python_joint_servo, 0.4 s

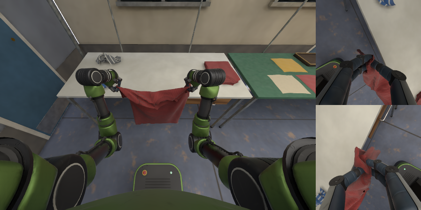R joints 1 23 130 19 -98 155, 584 -200 1033, 33 -4 -94, -81 -53 -26, 0, tips 0 -12 143, 12 2 146, -12 3 145. L joints 10 24 129 26 -100 151, 583 259 1033, 32 5 -95, 81 -52 25, 0, tips 0 11 144, 12 0 147, -12 -3 146. Torso joints 528. Base. Head 0 55. Camera 106 0 1523, 57 0 -82, 0 -100 0
right.servo_j([0.019, 0.399, 2.270, 0.332, -1.718, 2.707])
right.gripper.move(0.000)
right.move_thumb(0.000, -0.012, 0.143)
right.move_index(0.012, 0.002, 0.146)
right.move_middle(-0.012, 0.003, 0.145)
left.servo_j([0.171, 0.414, 2.250, 0.448, -1.747, 2.644])
left.gripper.move(0.000)
left.move_thumb(0.000, 0.011, 0.144)
left.move_index(0.012, 0.000, 0.147)
left.move_middle(-0.012, -0.003, 0.146)
torso.move(0.528)
base.move(0.000, 0.000, 0.000)
head.move(0.000, 0.960)

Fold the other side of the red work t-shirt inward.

right.servo_j([0.019, 0.404, 2.160, 0.328, -1.623, 2.674])
right.move_thumb(0.000, 0.015, 0.127)
right.move_index(0.012, -0.022, 0.131)
right.move_middle(-0.012, -0.017, 0.133)
left.servo_j([0.167, 0.418, 2.139, 0.439, -1.650, 2.600])
left.move_thumb(0.000, -0.019, 0.125)
left.move_index(0.012, 0.025, 0.130)
left.move_middle(-0.012, 0.020, 0.132)
head.move(-0.001, 0.957)
